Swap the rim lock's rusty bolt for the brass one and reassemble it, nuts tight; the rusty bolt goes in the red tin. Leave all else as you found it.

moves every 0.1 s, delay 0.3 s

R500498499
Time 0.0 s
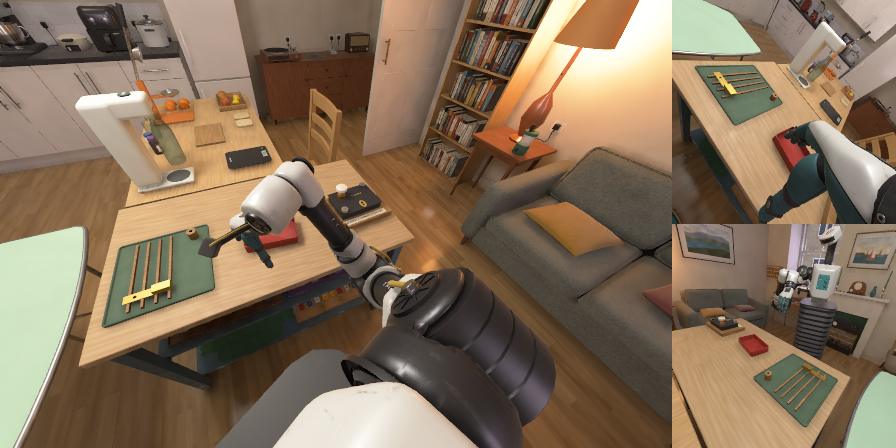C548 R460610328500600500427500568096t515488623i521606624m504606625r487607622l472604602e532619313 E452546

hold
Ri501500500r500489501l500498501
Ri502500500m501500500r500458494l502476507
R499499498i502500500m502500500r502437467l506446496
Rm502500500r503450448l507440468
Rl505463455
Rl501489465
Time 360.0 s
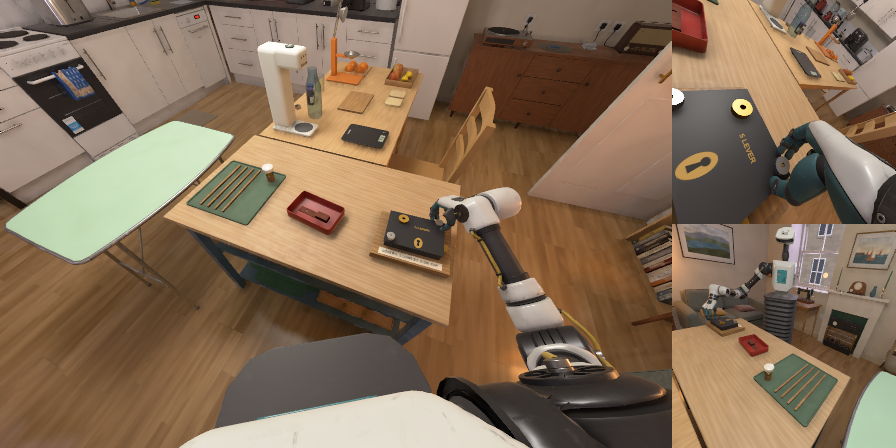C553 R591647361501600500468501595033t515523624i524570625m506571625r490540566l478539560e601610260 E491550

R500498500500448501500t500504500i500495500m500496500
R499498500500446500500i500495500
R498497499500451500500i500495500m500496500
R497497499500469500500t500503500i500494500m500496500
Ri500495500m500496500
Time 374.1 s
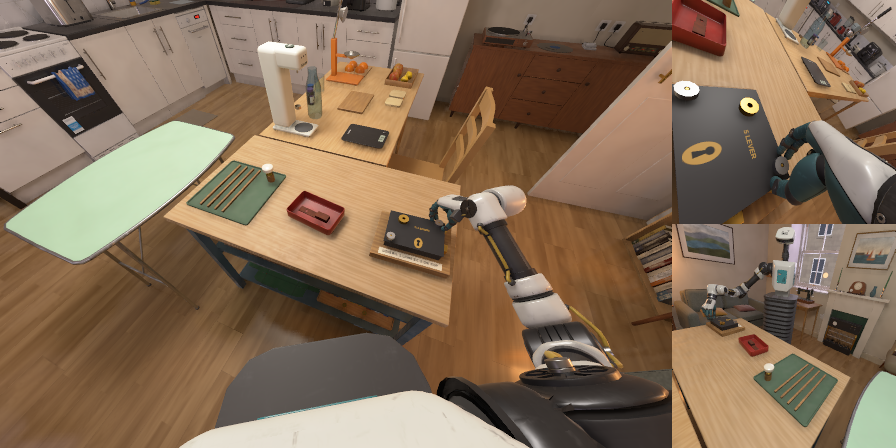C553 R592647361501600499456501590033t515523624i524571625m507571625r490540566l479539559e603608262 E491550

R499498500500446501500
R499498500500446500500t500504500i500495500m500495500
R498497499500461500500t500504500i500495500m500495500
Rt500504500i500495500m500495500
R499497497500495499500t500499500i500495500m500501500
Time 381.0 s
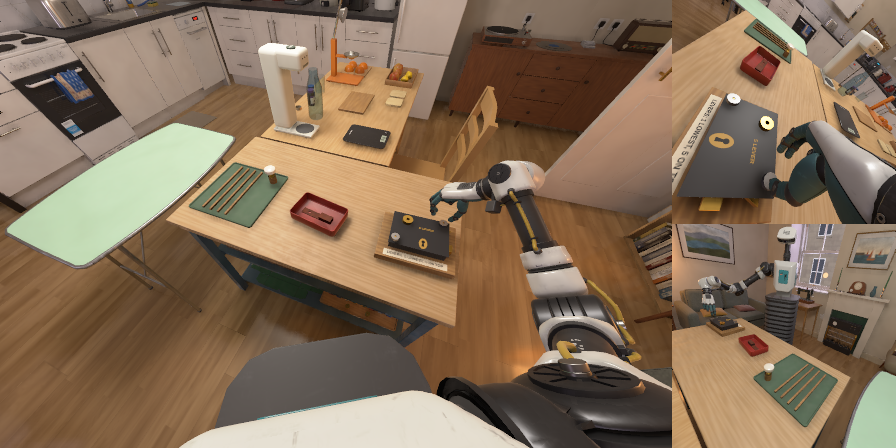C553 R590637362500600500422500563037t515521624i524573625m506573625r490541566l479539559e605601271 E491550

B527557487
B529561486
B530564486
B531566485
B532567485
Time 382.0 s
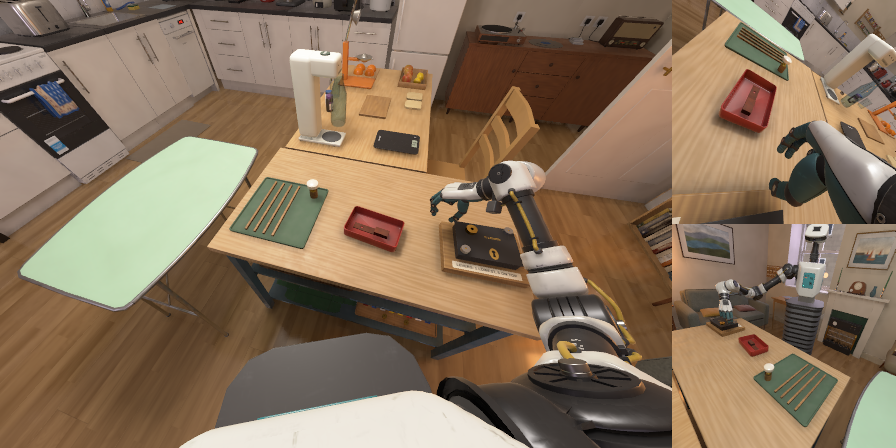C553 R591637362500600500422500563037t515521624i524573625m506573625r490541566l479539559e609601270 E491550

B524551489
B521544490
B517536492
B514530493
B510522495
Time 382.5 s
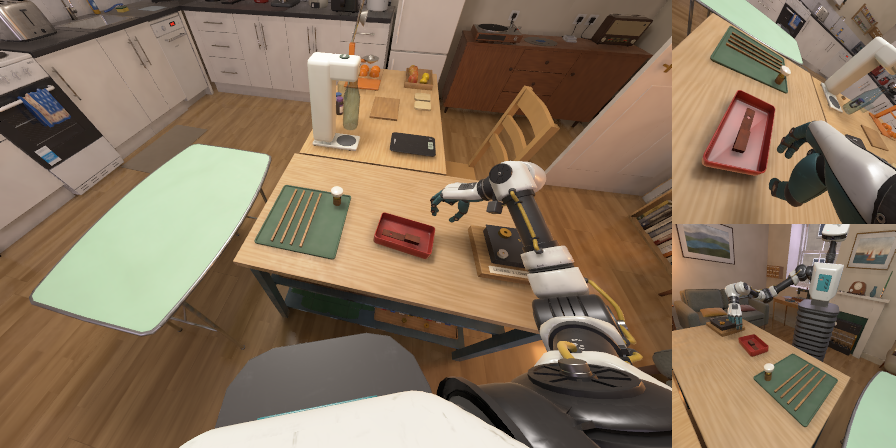C553 R592637361500600500422500563037t515521624i524573625m506573625r490541566l479539559e608601270 E491550

B506513496
hold
hold
hold
hold
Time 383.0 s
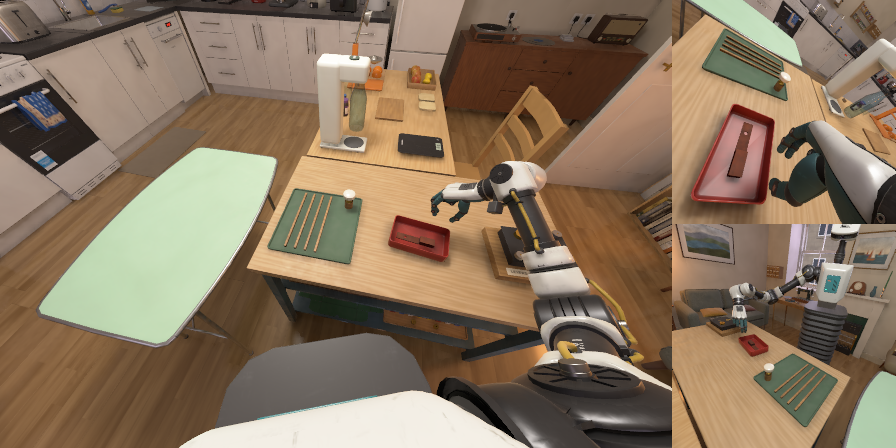C553 R592637361500600500422501563037t515521624i524573625m506573625r490541566l479539559e607601270 E491550

hold
hold
hold
hold
hold
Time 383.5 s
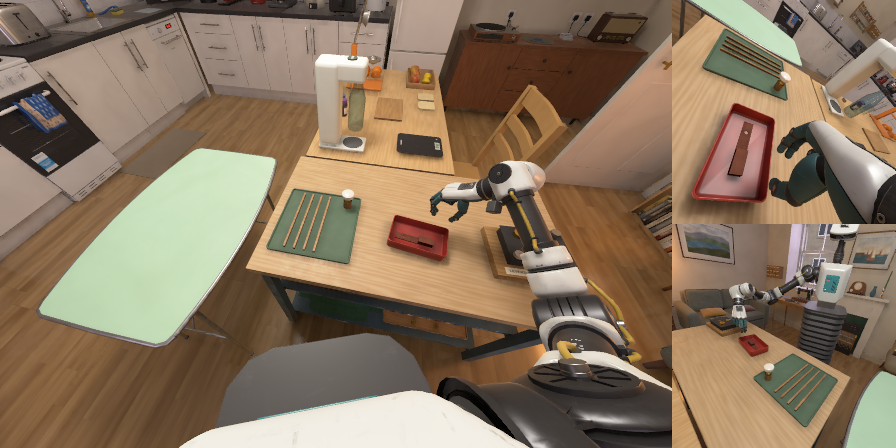C553 R591637362500600500422500563037t515521624i524573625m506573625r490541566l479539559e605601270 E491550

E490499
E465498
E431496
E400495
E383494
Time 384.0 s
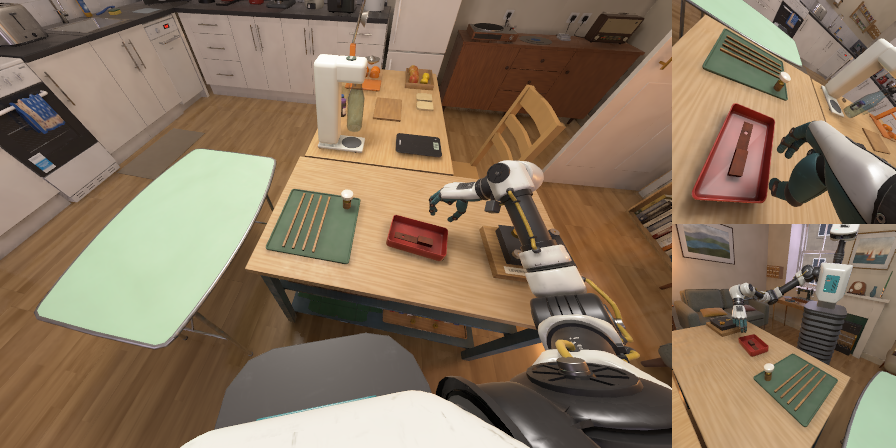C553 R589637363500600500421500561037t515521624i524573625m506573625r490541566l479539559e604601272 E490550

E386494
E409496
hold
hold
hold
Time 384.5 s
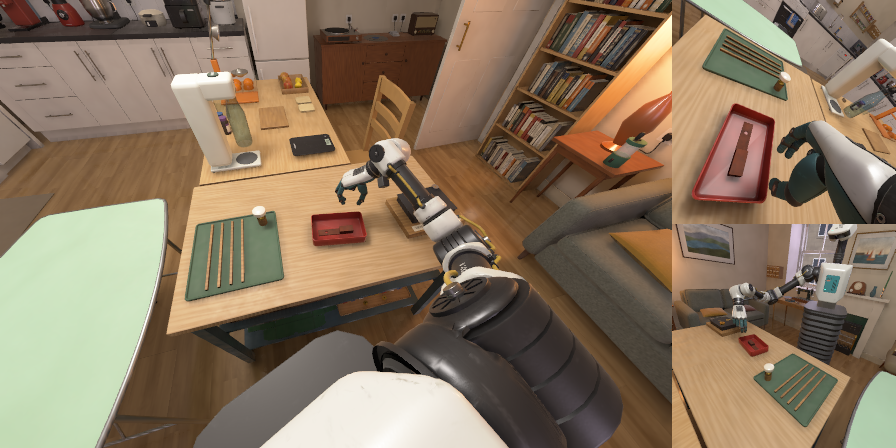C551 R513638387500600500401500515037t515521624i524573625m506573625r490541566l479539559e571602315 E461548

hold
hold
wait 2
R493491497500501500500
R484485495500502500500t500494500i500506500m500506500
R467486492500505500500t500486500i500514500m500514500
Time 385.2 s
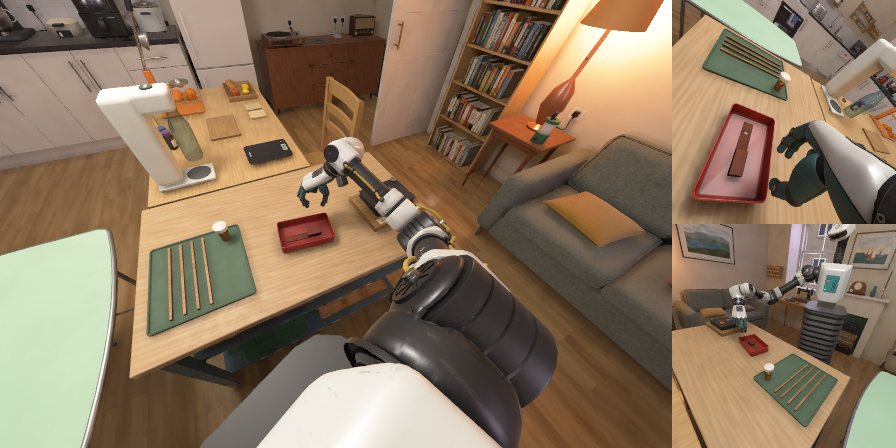C550 R491638387500600500400500501037t515521624i524573625m506573625r490541566l479539559e558602323 E453548

R453494489500507500500m500513500
R441499486500509500500t500491500
R438500485501509500500
R437500485501509500500
R437500486501509500500
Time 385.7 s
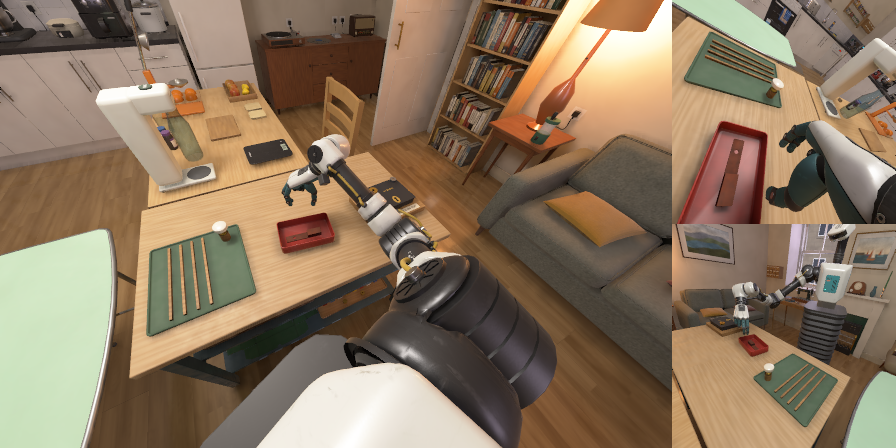C550 R478634384500600499400500508062t515508624i524586625m506586625r490541566l479539559e548607323 E453548

R437499486501509500500
R437499485501510500500
R438499485501510500500
R438500485500509500500
R441500487501509500500
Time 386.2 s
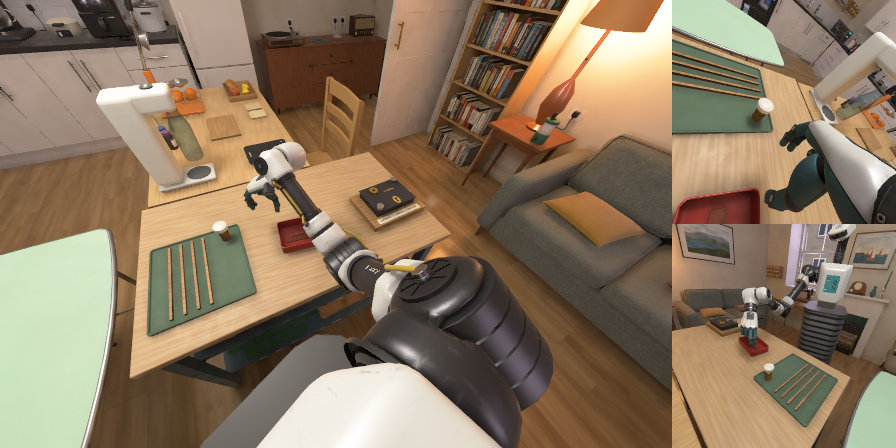C550 R448635378500600500403500524066t515506624i524587625m506587625r490541566l479539559e516614314 E453548

R446500487501508500500
R458499490501506500500
R471498492501504500500
R486498496
hold
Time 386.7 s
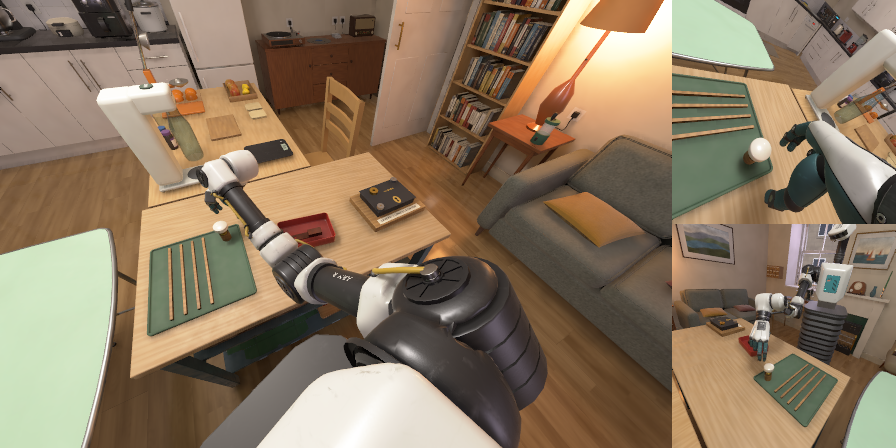C550 R420636372500600500407501538066t515506624i524587625m506587625r490541566l479539559e490609305 E453548

R500499499500501501500
hold
hold
hold
hold
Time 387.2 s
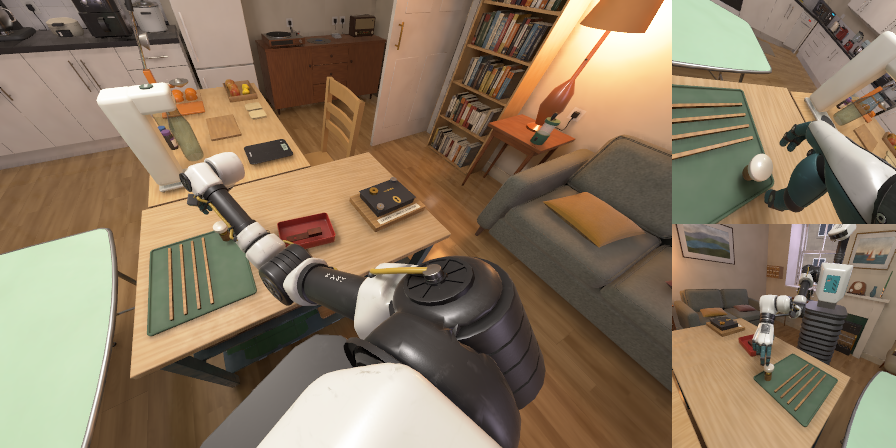C550 R415636371500600500409500541066t515506624i524587625m506587625r490541566l479539559e485606303 E453548

R498504495
R495511492
R495517491
R497518494
R499519497
R500519498
R500515499
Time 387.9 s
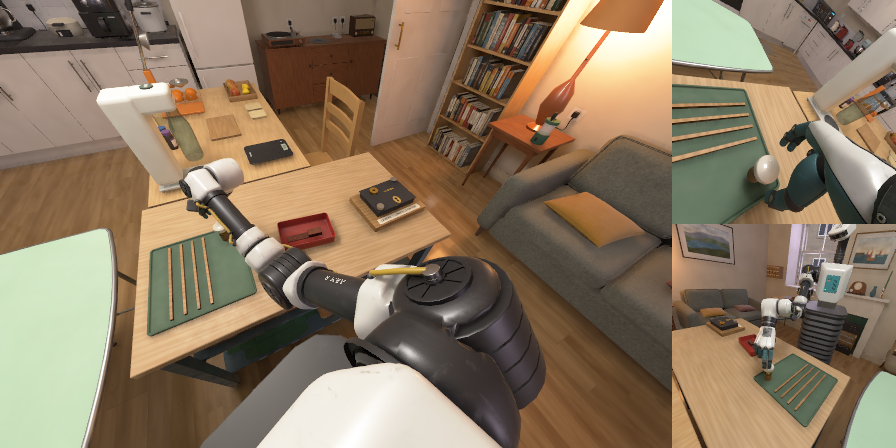C550 R413640369500600500409500541066t515506624i524587625m506587625r490541566l479539559e484607301 E453548

R500510499
R500504499
hold
hold
Rt500506500i500494500m500495500
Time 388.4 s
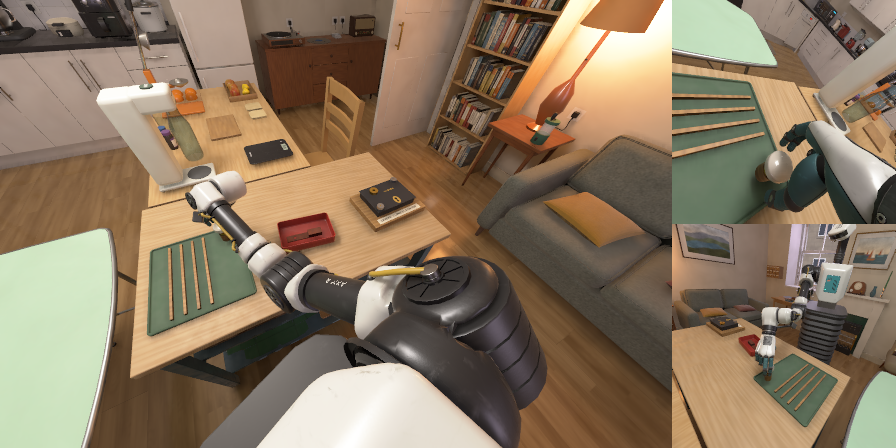C550 R413649369500600500409500541066t515506624i524587625m506587625r490541566l479539559e485608300 E453548

hold
Rt500505500i500494500m500495500
Rt500504500i500495500m500495500
Rt500504500i500495500m500495500
Rt500504500i500495500m500495500
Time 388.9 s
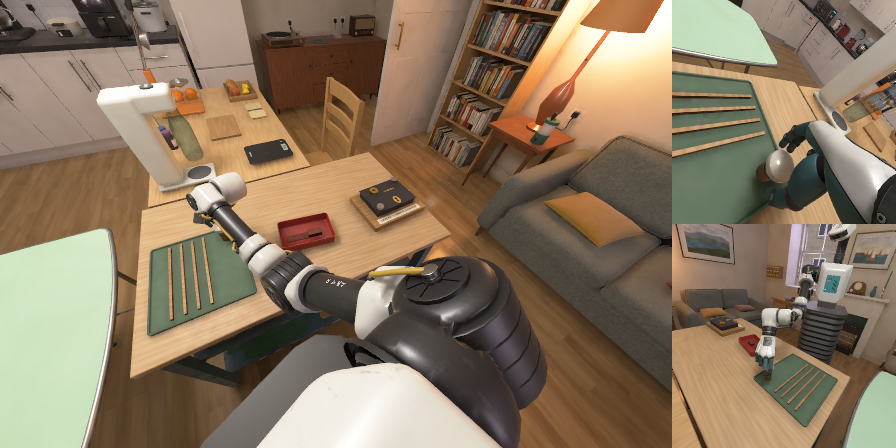C550 R413649369500600500409500541058t515510624i524582625m506583625r490541566l479539559e485608300 E453548

Rt500504500i500495500m500495500
Rt500504500i500495500m500495500
Rt500504500i499500500m500495500
Rt500499500m500495500
Rt501505499i499497499m500498499
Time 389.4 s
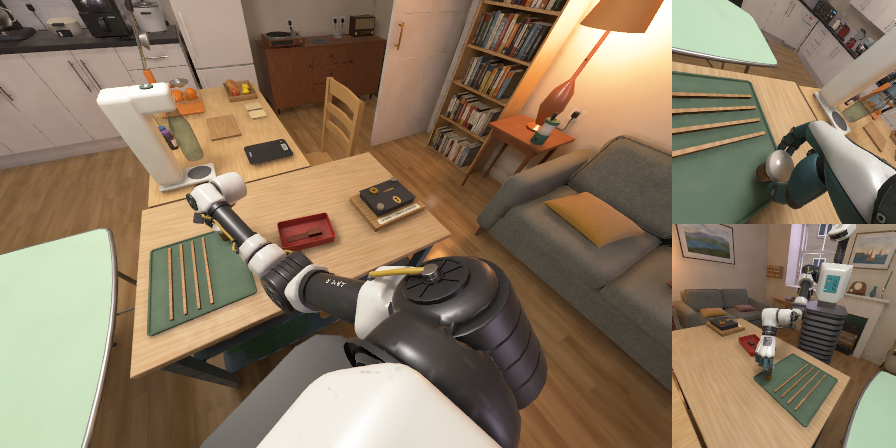C550 R413649369500600500409500541046t515515624i524575625m506577625r490541566l479539559e485608300 E453548

Rt501516497i499491499m500493498r500500497l500501498
Rt502527494i499487498m500489496l501500497
Rt502528493i499486497m500487496r500500497l501500497
Rt502525494r500500497l501501498
Rt502520496i499488498m499490497r500500497l501500498
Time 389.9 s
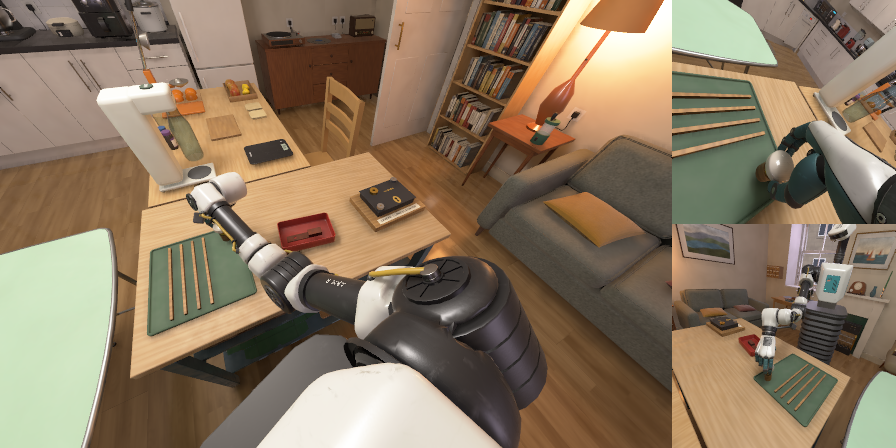C550 R413649369500600500409500541041t515517624i523574625m506573625r490541566l479539559e485608300 E453548

Ri499489498r500500497l500500498
Rr500500497l500500498
Rl500500498
Rr500501497l500501498
R500493499
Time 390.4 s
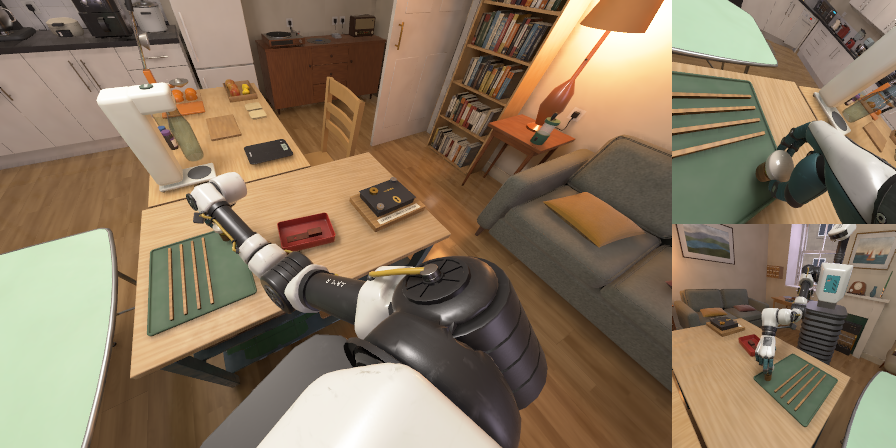C550 R413649369500600500409500541039t515519624i524573625m506572625r490541561l479539555e485608300 E453548

R500483498
R500472499r499501498l500501499
R500466499
R503464500
R507465501500502499500t502523494i498487497m500489496r500501499l500501500
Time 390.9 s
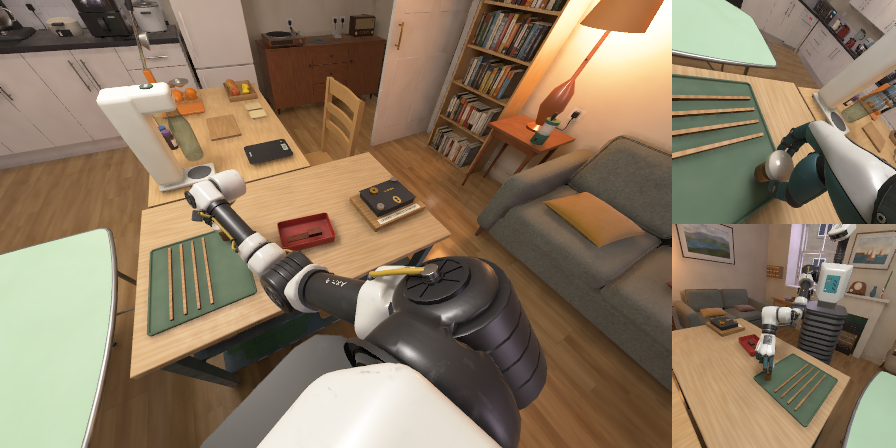C550 R413646369500600500409500541039t515519624i524573625m506572625r490541557l479540552e485608300 E453548

R515468504500506499500t503526493i498486497m500488496
R526473508500512500500t503529492i498484496m500487496r500501500
R539482513500517500500
R550490517500522500500
R557496520500525500500
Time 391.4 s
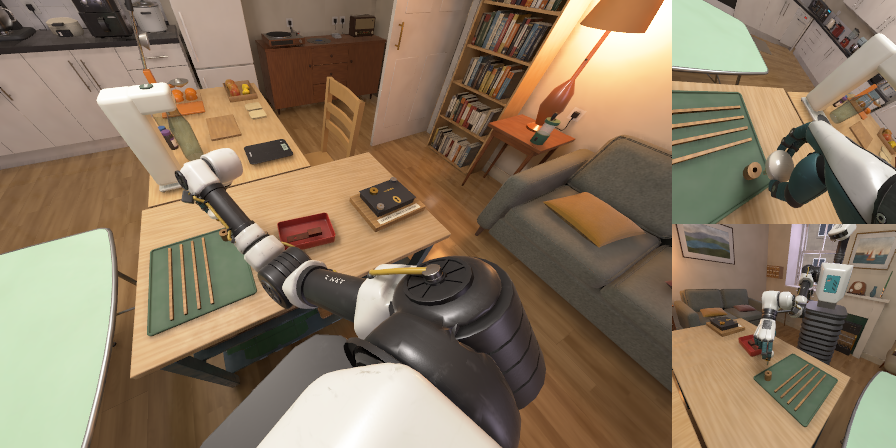C550 R417631370500600500411500545038t515519624i524573625m506572625r490543556l478542551e484606301 E453548

R559498520500526500500
R561498521500527500500
R561498521500527499500
R559498521500526499500
R559498521500526499500
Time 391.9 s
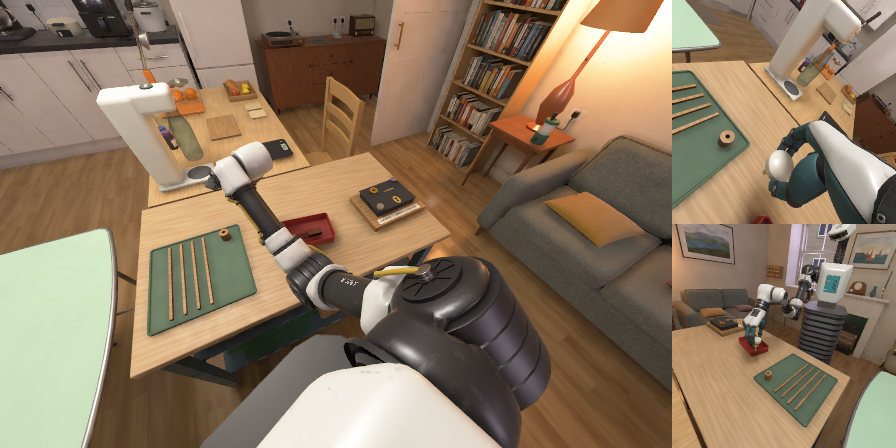C550 R441628379499600500434500575038t515519624i524573625m506572625r490543556l478542551e497614303 E453548

R560498521500526500500
R561498520500527500500
R560498520500526500500
R559498520500526499500
R560497521500526499500
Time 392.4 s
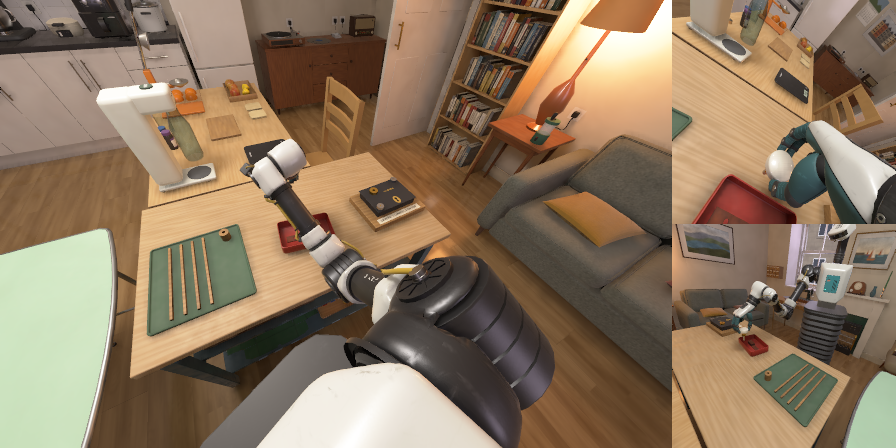C550 R470628390500600500472500596038t515519624i524573625m506572625r490543556l478542551e515618309 E453548

R560497521500527499500
R560498521500527500500
R559498521500527500500
R560498521501526500500
R560497520501526499500
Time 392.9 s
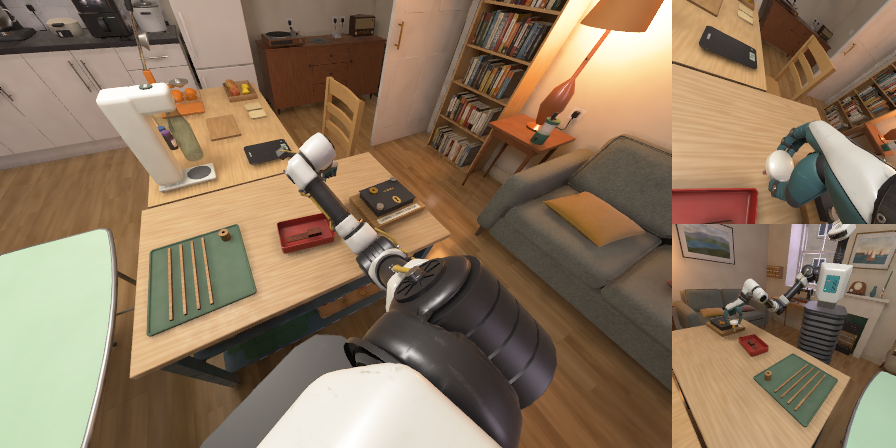C550 R499628400500600500516500599038t515519624i524573625m506572625r490543556l478542551e535615316 E453548

R560497520500527499500
R559497520500527500500
R556497519500525500500
R552498517500522499500
R542497514500518499500
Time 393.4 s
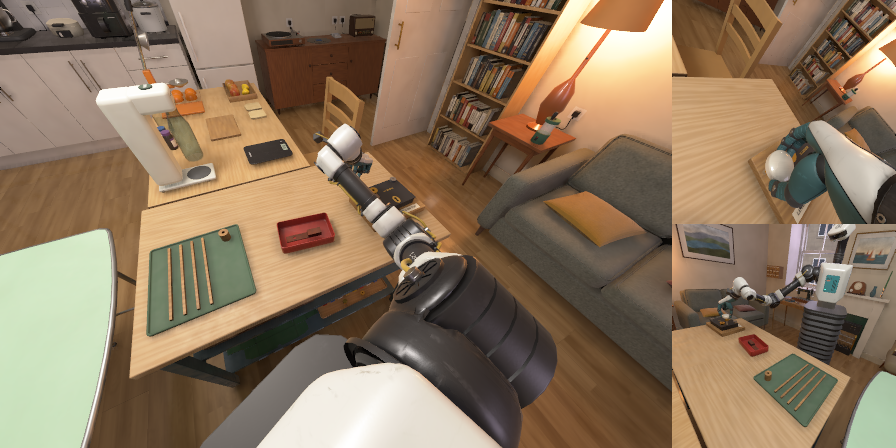C550 R527628410500600500557500582038t515519624i524573625m506572625r490543556l478542551e551607322 E453548

R530497510501514500500
R518497505501509500500
hold
R502498499
hold
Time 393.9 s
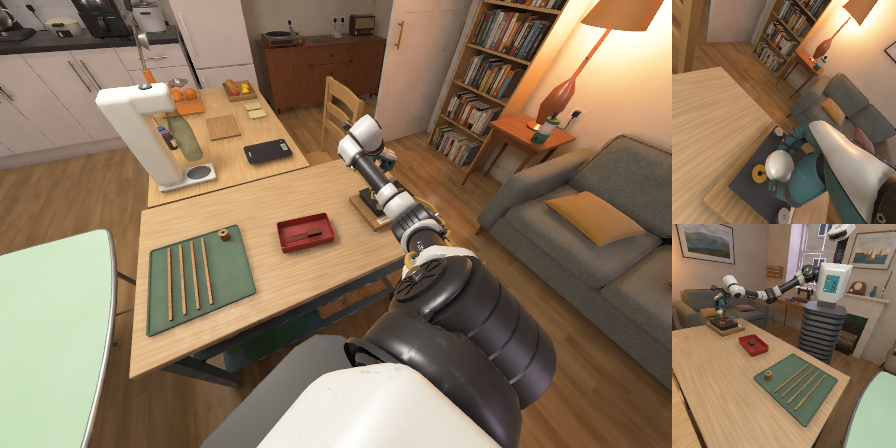C551 R548628417499600500580500560038t515519624i524573625m506572625r490543556l478542551e555599327 E453548

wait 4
R498501497
R497505496501500500500
R497508495502500501500
R497507496
hold
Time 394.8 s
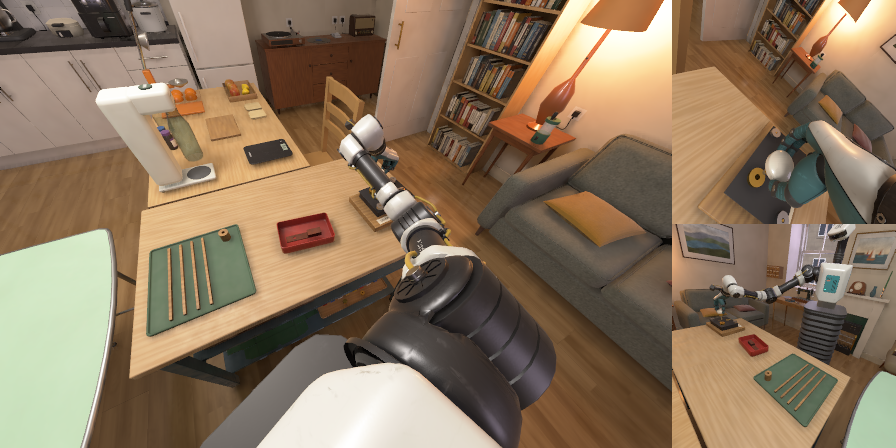C551 R549628418500600500581500559038t515519624i524573625m506572625r490543556l478542551e554598327 E453548

R499500498
hold
hold
hold
R500498499501500500500
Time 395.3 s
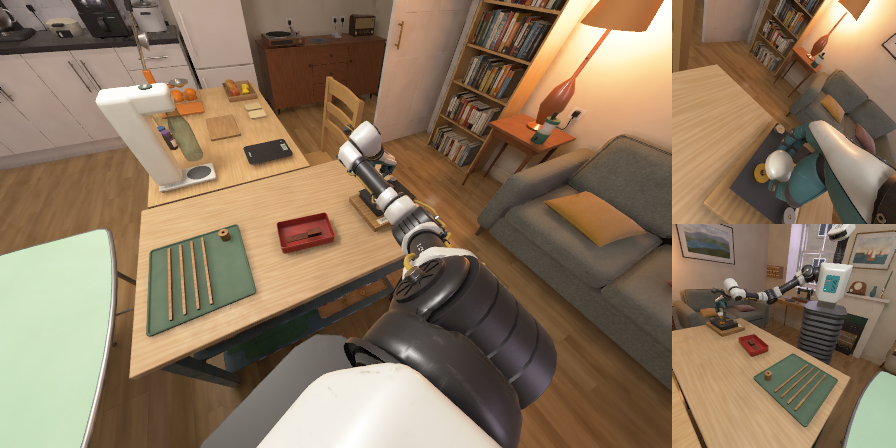C551 R548631417499600502581500559038t515519624i524573625m506572625r490543556l478542551e555600326 E453548

R500499499
R500501499501500501500
R500503498
R500504498
R500504498
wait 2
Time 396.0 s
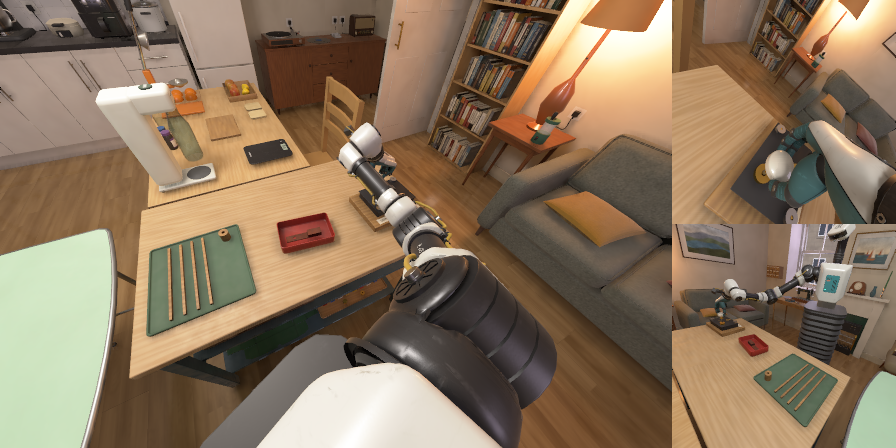C551 R548633417498600503581500559038t515519624i524573625m506572625r490543556l478542551e556601325 E453548

hold
R501501499
R501504499
R501506498
R500505498
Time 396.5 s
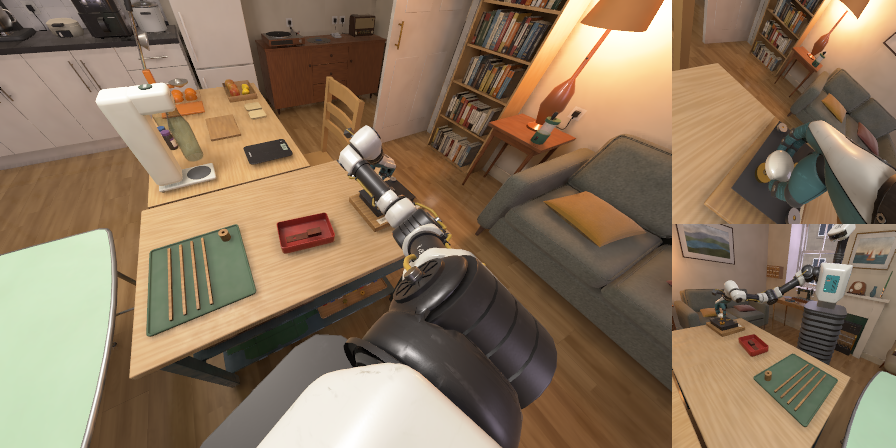C551 R548634417498600503581500559038t515519624i524573625m506572625r490543556l478542551e556601325 E453548

hold
hold
R500498499
hold
hold
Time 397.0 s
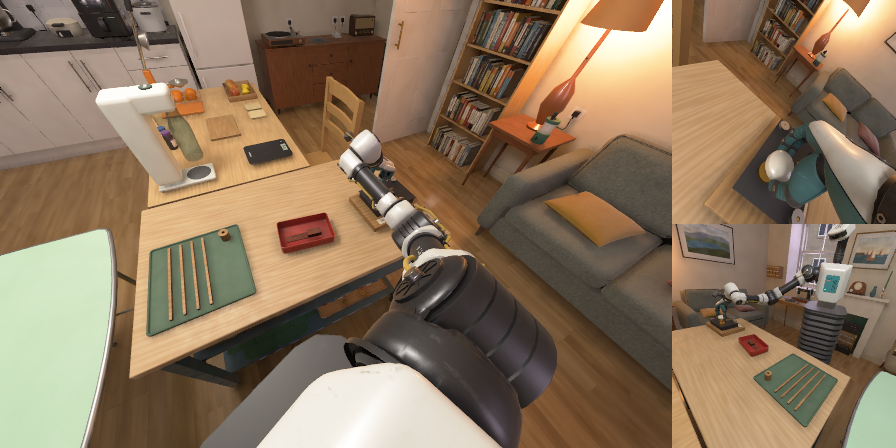C551 R548637417498600503581500559038t515519624i524573625m506572625r490543556l478542551e555602324 E453548

hold
R500500498
R500503498
R500505498
R500505499
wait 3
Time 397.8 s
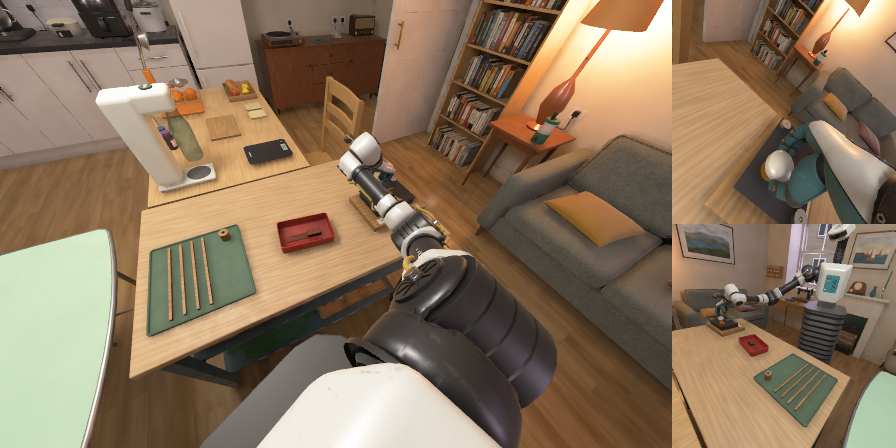C551 R548639417498600503581500559038t515519624i524573625m506572625r490543556l478542551e555603324 E453548

R500498498t501514497i499492498m500493498
Rt499500500i500499500m500499500
Rt500498500i500502500m500502500
Rt500497500i500505500m500504500
Rt501491500i500511500m500511500r500499502l500499501
Rt500488500i500512500m500513500r500500504l501498505
Rt500492500i500508500r500499504l500499503
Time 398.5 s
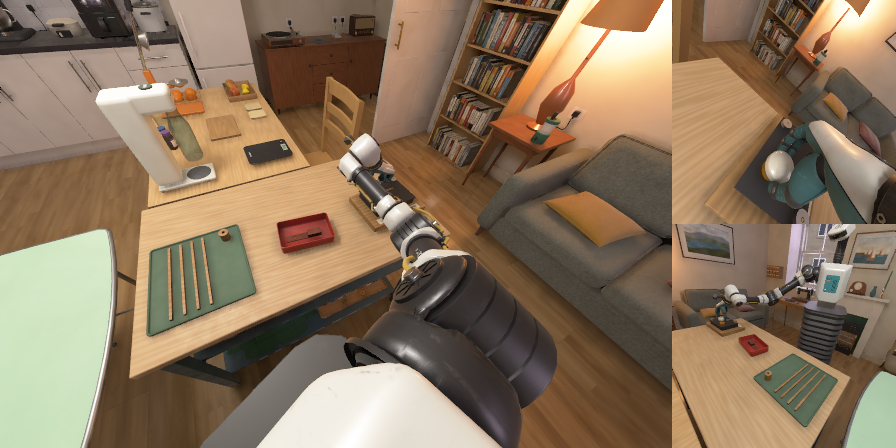C550 R548640417498600503581500559042t515517624i524574625m506573625r490543556l478542551e555603324 E453548

Rt500498500i500503500m500504500l501498504
Rr500497504l501498503
Rr500498504l501499503
Rr500499504
Rl500500502
